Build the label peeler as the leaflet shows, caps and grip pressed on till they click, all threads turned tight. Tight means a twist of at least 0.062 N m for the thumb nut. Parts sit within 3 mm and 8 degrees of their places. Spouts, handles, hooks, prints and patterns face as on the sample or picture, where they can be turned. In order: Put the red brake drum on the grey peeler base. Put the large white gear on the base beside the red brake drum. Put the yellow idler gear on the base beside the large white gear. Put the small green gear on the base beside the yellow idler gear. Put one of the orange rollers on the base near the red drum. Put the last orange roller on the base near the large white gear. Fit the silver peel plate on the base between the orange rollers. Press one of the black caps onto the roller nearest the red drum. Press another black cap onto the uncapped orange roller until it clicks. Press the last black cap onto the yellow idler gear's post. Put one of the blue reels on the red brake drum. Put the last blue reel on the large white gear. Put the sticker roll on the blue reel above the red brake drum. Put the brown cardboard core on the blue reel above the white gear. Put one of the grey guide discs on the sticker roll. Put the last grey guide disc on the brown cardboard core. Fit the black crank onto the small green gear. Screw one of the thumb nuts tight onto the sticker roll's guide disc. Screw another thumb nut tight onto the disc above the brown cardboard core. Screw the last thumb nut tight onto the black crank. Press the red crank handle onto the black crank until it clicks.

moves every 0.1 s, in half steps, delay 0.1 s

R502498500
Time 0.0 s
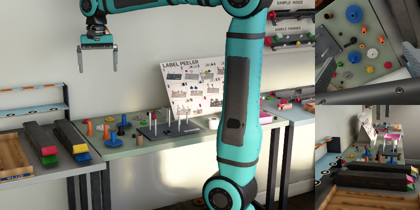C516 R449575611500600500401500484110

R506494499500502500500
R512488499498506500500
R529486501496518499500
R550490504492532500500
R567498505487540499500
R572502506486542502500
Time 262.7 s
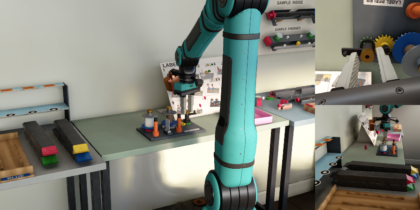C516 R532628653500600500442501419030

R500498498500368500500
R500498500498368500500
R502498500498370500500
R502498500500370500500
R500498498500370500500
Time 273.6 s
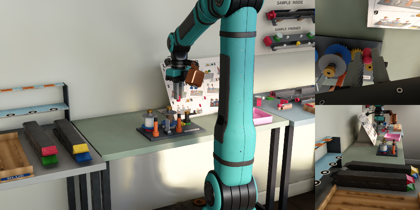C516 R527616663500600501574500567015

R563524473500536498500
R537520484500522498500
R516512492
hold
R501498498
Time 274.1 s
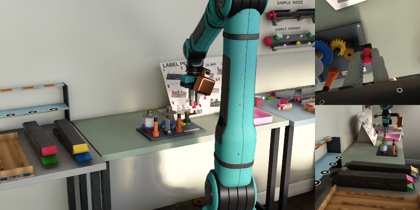C516 R540622657500600500590500544015

hold
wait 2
R500502500
R500506500
R500510500
R500510498
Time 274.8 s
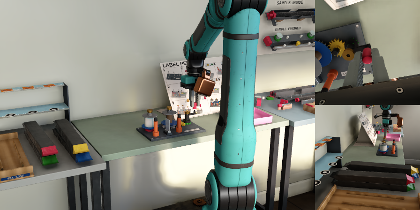C516 R541622657500600500590499544015

R500510498
R500512498
R500512498
R500512498
R501510498
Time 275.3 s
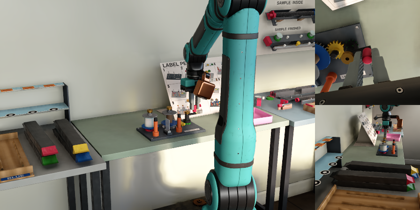C516 R540625657500600500590499544015

R501510498
R502510500
R500512498
R500514498
R500518498
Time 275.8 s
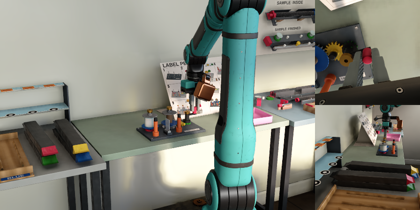C516 R541627657500600500590500544015

R500522498
R500526498
R500498498
hold
hold
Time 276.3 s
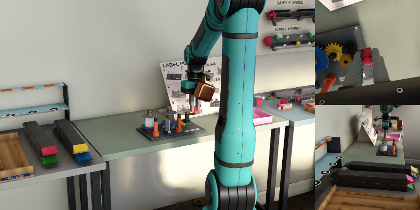C516 R541627658500600500590500544015

hold
hold
hold
hold
R501496496
hold
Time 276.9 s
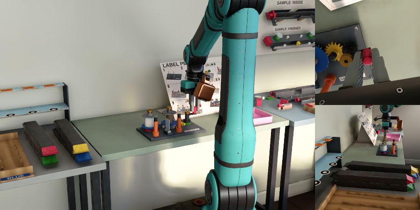C516 R541627657500600500590499544015

hold
hold
hold
R500498498500500500511
hold
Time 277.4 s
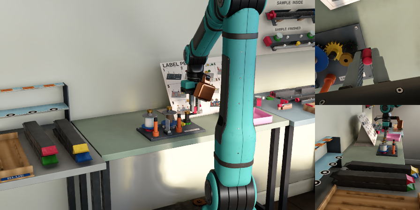C516 R541627657501600501590499544019

hold
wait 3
R501490498
R500478498
R497456497
R491436496
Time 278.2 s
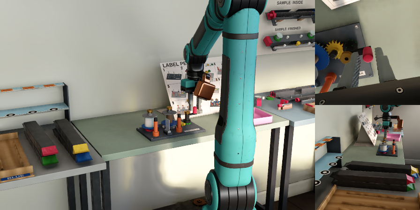C516 R540624657501600501590499544026

R478412495
R465392492
R457384493
R454392491
R461414493
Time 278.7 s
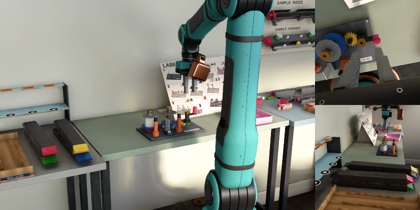C516 R533602656501600501590499544026

R472440495499500502500
R484466496
R493484498
hold
hold
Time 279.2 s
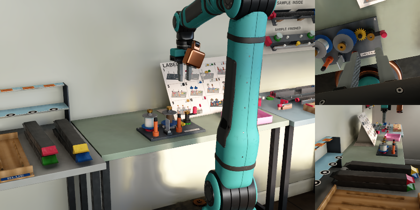C516 R529594655500600500590500544026

hold
hold
hold
hold
hold
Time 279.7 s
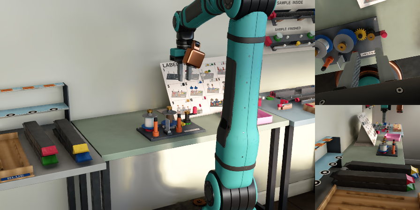C516 R529594655500600500590500544026

hold
hold
hold
hold
hold
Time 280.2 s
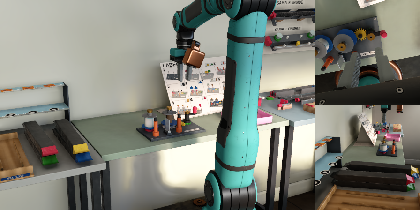C516 R529594655500600500590500544026

done
